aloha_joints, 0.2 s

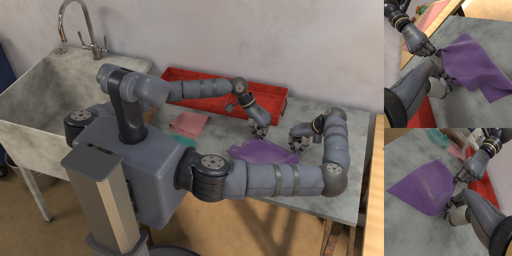R joints 75 62 -81 76 120 -73 -78, 536 -348 32, 0 0 -100, 10 100 0, 0, tips 17 41 123, 21 54 125, 7 45 63, -10 43 56, -22 42 51. L joints 77 -7 -83 51 100 -61 -44, 543 -188 30, 0 1 -100, 10 99 1, 0, tips 16 -40 123, 17 -55 123, 7 -45 63, -10 -43 56, -22 -42 51. Torso joints 606. Base. Camera -539 -555 1141, 62 39 -68, 48 -88 -6
[1.351, -0.125, -1.447, 0.894, 1.738, -1.071, -0.777, 0.00, 0.016, -0.040, 0.123, 0.017, -0.055, 0.123, 0.007, -0.045, 0.063, -0.010, -0.043, 0.056, -0.022, -0.042, 0.051, 1.300, 1.082, -1.412, 1.328, 2.096, -1.282, -1.358, 0.00, 0.017, 0.041, 0.123, 0.021, 0.054, 0.125, 0.007, 0.045, 0.063, -0.010, 0.043, 0.056, -0.022, 0.042, 0.051, 0.606, 0.000, 0.000, 0.000]

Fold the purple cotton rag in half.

[1.361, -0.122, -1.437, 0.905, 1.739, -1.076, -0.768, 0.00, 0.017, -0.054, 0.117, 0.019, -0.043, 0.118, 0.007, -0.045, 0.063, -0.010, -0.042, 0.056, -0.021, -0.042, 0.051, 1.312, 1.085, -1.405, 1.333, 2.095, -1.297, -1.346, 0.00, 0.017, 0.056, 0.117, 0.019, 0.039, 0.117, 0.007, 0.045, 0.063, -0.011, 0.042, 0.056, -0.022, 0.042, 0.051, 0.606, 0.000, 0.000, 0.000]
